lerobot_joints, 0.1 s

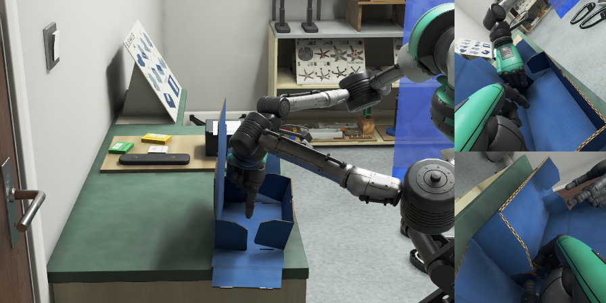R joints 49 42 -52 101 64 -53 -50, 549 -88 28, 44 -4 -90, 10 99 1, 0, tips 16 35 107, 19 49 107, 7 46 60, -10 43 56, -22 42 51. L joints 64 40 -51 86 98 -76 -63, 532 109 100, 9 -11 -99, 9 99 -10, 51, tips 15 -1 125, 15 -92 125, 6 -44 74, -10 -41 66, -22 -39 59. Torso joints 231. Base. Camera 591 1396 682, -1 -94 -35, -100 1 -1
{"right_j1.pos": 49.1, "right_j2.pos": 41.9, "right_j3.pos": -51.8, "right_j4.pos": 100.8, "right_j5.pos": 64.4, "right_j6.pos": -52.7, "right_j7.pos": -50.3, "right_grip.pos": 0, "right_thumb_x.pos": 15.8, "right_thumb_y.pos": 35.5, "right_thumb_z.pos": 106.6, "right_index_x.pos": 19.5, "right_index_y.pos": 49.1, "right_index_z.pos": 107.5, "right_middle_x.pos": 6.7, "right_middle_y.pos": 45.8, "right_middle_z.pos": 59.8, "right_ring_x.pos": -9.9, "right_ring_y.pos": 42.9, "right_ring_z.pos": 56.0, "right_little_x.pos": -22.0, "right_little_y.pos": 42.1, "right_little_z.pos": 50.8, "left_j1.pos": 63.6, "left_j2.pos": 40.0, "left_j3.pos": -51.1, "left_j4.pos": 85.8, "left_j5.pos": 97.6, "left_j6.pos": -76.0, "left_j7.pos": -63.4, "left_grip.pos": 53, "left_thumb_x.pos": 15.0, "left_thumb_y.pos": -1.4, "left_thumb_z.pos": 124.6, "left_index_x.pos": 14.8, "left_index_y.pos": -91.9, "left_index_z.pos": 125.4, "left_middle_x.pos": 6.2, "left_middle_y.pos": -43.5, "left_middle_z.pos": 74.3, "left_ring_x.pos": -10.0, "left_ring_y.pos": -40.6, "left_ring_z.pos": 66.3, "left_little_x.pos": -21.6, "left_little_y.pos": -39.2, "left_little_z.pos": 59.4, "t1.pos": 231.5, "forward.pos": 0.0, "left.pos": 0.0, "turn_left.pos": 0.0}

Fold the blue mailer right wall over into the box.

{"right_j1.pos": 48.5, "right_j2.pos": 41.5, "right_j3.pos": -52.4, "right_j4.pos": 98.5, "right_j5.pos": 65.7, "right_j6.pos": -52.6, "right_j7.pos": -52.0, "right_grip.pos": 0, "right_thumb_x.pos": 20.7, "right_thumb_y.pos": 57.9, "right_thumb_z.pos": 91.4, "right_index_x.pos": 24.5, "right_index_y.pos": 30.6, "right_index_z.pos": 91.4, "right_middle_x.pos": 6.4, "right_middle_y.pos": 44.8, "right_middle_z.pos": 62.7, "right_ring_x.pos": -10.1, "right_ring_y.pos": 42.4, "right_ring_z.pos": 55.8, "right_little_x.pos": -21.5, "right_little_y.pos": 41.7, "right_little_z.pos": 51.1, "left_j1.pos": 61.0, "left_j2.pos": 41.8, "left_j3.pos": -47.1, "left_j4.pos": 83.2, "left_j5.pos": 105.4, "left_j6.pos": -78.7, "left_j7.pos": -67.3, "left_grip.pos": 54, "left_thumb_x.pos": 15.2, "left_thumb_y.pos": -1.6, "left_thumb_z.pos": 124.6, "left_index_x.pos": 14.8, "left_index_y.pos": -91.5, "left_index_z.pos": 125.4, "left_middle_x.pos": 6.2, "left_middle_y.pos": -43.5, "left_middle_z.pos": 74.4, "left_ring_x.pos": -10.0, "left_ring_y.pos": -40.6, "left_ring_z.pos": 66.4, "left_little_x.pos": -21.3, "left_little_y.pos": -39.2, "left_little_z.pos": 58.9, "t1.pos": 230.7, "forward.pos": -0.1, "left.pos": 0.0, "turn_left.pos": 0.0}
